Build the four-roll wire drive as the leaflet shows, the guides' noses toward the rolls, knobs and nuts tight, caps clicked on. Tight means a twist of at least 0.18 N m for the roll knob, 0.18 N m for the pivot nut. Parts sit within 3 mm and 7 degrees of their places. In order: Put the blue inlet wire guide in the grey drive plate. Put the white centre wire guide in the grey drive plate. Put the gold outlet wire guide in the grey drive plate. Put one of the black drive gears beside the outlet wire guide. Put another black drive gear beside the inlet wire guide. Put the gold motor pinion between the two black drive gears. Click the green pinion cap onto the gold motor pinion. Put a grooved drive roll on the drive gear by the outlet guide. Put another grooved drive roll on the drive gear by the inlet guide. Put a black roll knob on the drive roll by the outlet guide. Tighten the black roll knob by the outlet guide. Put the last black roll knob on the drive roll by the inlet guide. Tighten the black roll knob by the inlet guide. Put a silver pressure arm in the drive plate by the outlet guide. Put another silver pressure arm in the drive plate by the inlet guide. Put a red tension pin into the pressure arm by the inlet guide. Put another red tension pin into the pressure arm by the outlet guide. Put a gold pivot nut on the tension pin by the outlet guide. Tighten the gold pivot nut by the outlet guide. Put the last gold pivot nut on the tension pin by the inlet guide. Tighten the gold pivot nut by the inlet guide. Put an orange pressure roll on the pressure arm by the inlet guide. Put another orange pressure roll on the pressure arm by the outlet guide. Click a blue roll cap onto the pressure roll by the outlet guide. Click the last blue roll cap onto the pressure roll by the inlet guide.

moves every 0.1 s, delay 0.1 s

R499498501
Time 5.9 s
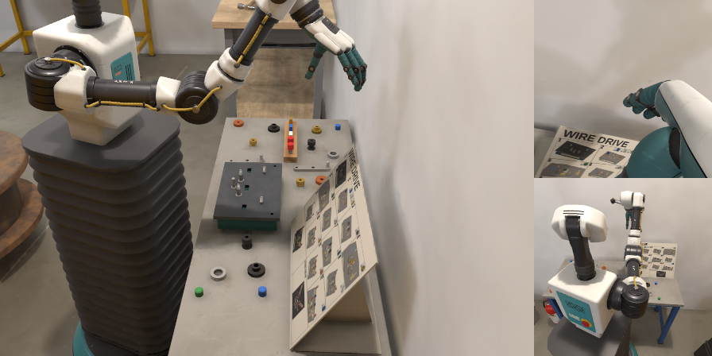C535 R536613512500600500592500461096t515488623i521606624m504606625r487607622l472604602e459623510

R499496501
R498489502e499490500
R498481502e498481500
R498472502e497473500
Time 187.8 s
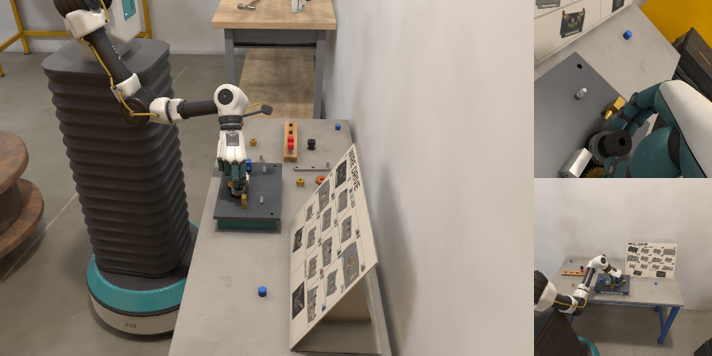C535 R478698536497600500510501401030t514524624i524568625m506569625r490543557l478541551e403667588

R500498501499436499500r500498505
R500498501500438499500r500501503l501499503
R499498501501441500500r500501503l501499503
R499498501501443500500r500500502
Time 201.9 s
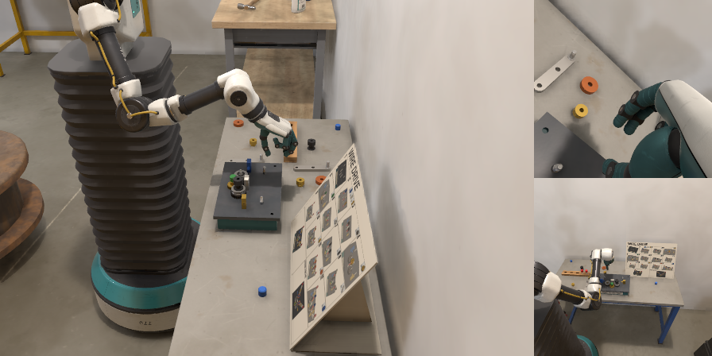C535 R508687559500600500599500512036t515522625i523572625m506572625r490540566l479539560e407662567

B510516574
B510516572
B509515567
B508513560
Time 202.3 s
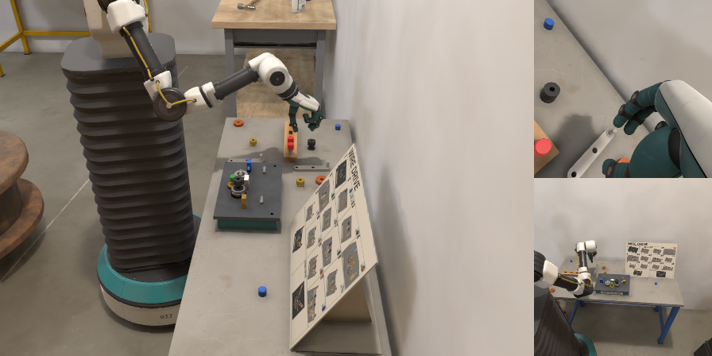C535 R529688596500600499594501533036t515522625i523572625m506572625r490540566l479539560e428662581

B507510550
B505508538
B503505525
hold
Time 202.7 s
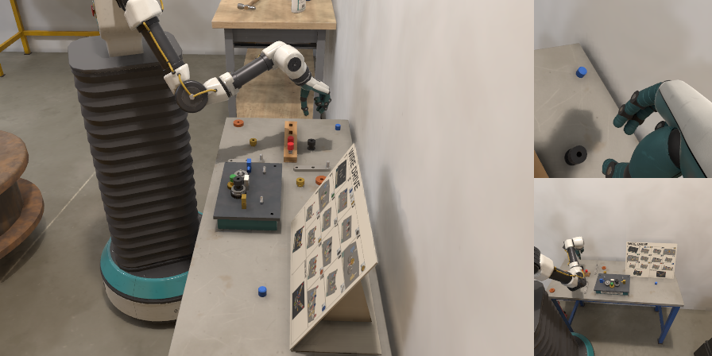C535 R537688621500600499589501546036t515522625i523572625m506572625r490540566l479539560e441662594

hold
hold
hold
hold
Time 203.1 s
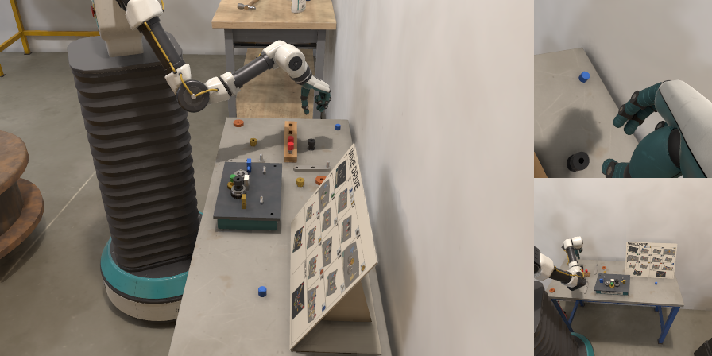C535 R537688622500600500589500547036t515522625i523572625m506572625r490540566l479539560e442662595

hold
R499509499
R498522497
R497538496
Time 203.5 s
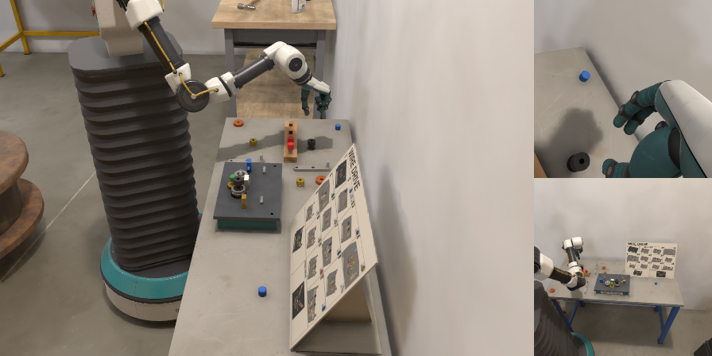C535 R538690622500600499589501547036t515522625i523572625m506572625r490540566l479539560e442662596

R498546497500501499500
R498548499
R498544500
R499535501
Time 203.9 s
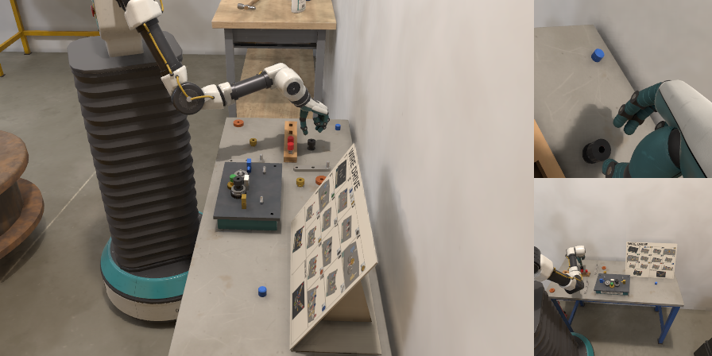C535 R537708621500600500589500546035t515522625i523572625m506572625r490540566l479539560e438665598

R499526500500501500500
R499513500
hold
hold
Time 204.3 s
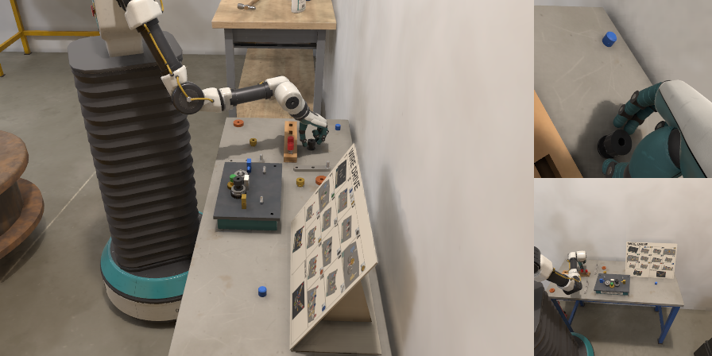C535 R537718620500600500589500545035t515522625i523572625m506572625r490540566l479539560e437666601

hold
Rt500506500i500496500m500495500
hold
Rt500506500i500495500m500495500
Rt500505500i500495500m500495500
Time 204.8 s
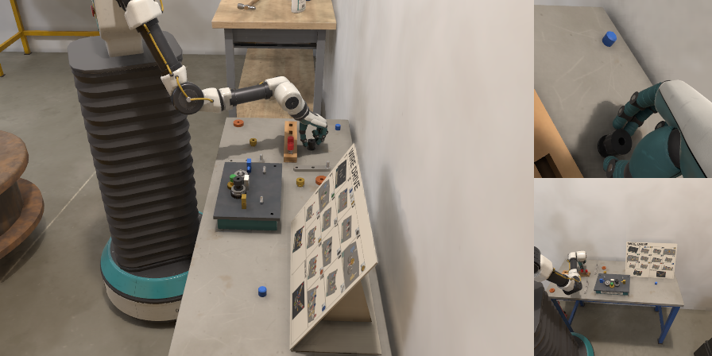C535 R537718620500600500589500545028t515526625i523569625m506568625r490540566l479539560e437666601

Rt500505500i500495500m500495500
Rt500502499i500499500m500499500
Rt500507498i500498499m500498499r500500499l500500499
Rt501512496i499496498m500496497r500500497l501500497
